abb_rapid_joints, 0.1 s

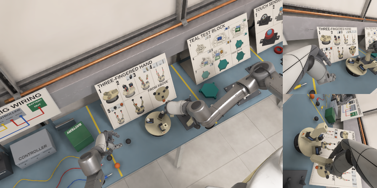R joints 56 36 -88 110 3 -71 40, 619 -36 157, 50 -37 -78, 59 81 0, 3, tips 17 38 133, 17 67 135, 7 48 68, -11 47 60. L joints 62 75 -103 93 15 19 111, 621 298 192, -16 -62 -77, -97 26 -1, 16, tips 15 -28 134, 17 -74 136, 7 -46 80, -11 -44 71. Torso joints 873. Camera 131 446 1407, 44 -27 -85, -59 -81 -5
T_ROB_R: MoveAbsJ [55.9,35.7,-88.0,110.5,2.5,-70.7,40.2], vmax, fine, tool0;
T_ROB_R: g_MoveTo 3.5;
T_ROB_R: Set_thumb [16.5,37.8,133.2];
T_ROB_R: Set_index [16.9,66.8,135.0];
T_ROB_R: Set_middle [7.5,48.2,67.7];
T_ROB_R: Set_ring [-10.7,46.9,60.2];
T_ROB_L: MoveAbsJ [62.2,75.0,-103.5,93.0,14.9,19.4,110.9], vmax, fine, tool0;
T_ROB_L: g_MoveTo 16.0;
T_ROB_L: Set_thumb [14.8,-27.9,134.2];
T_ROB_L: Set_index [16.5,-73.7,135.6];
T_ROB_L: Set_middle [7.2,-46.5,80.0];
T_ROB_L: Set_ring [-10.6,-43.6,71.2];
Set_torso [872.8];

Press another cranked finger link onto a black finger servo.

T_ROB_R: MoveAbsJ [58.4,37.8,-89.7,110.2,3.7,-60.1,36.0], vmax, fine, tool0;
T_ROB_R: g_MoveTo 0.0;
T_ROB_R: Set_thumb [21.5,77.8,111.6];
T_ROB_R: Set_index [25.8,24.5,110.8];
T_ROB_R: Set_middle [7.4,48.2,68.1];
T_ROB_R: Set_ring [-10.7,46.3,60.3];
T_ROB_L: MoveAbsJ [62.0,74.9,-103.4,92.8,15.0,19.4,110.8], vmax, fine, tool0;
T_ROB_L: g_MoveTo 15.9;
T_ROB_L: Set_thumb [15.0,-27.9,134.3];
T_ROB_L: Set_index [16.6,-73.6,135.2];
T_ROB_L: Set_middle [7.2,-46.6,80.3];
T_ROB_L: Set_ring [-10.6,-43.9,70.5];
Set_torso [874.1];
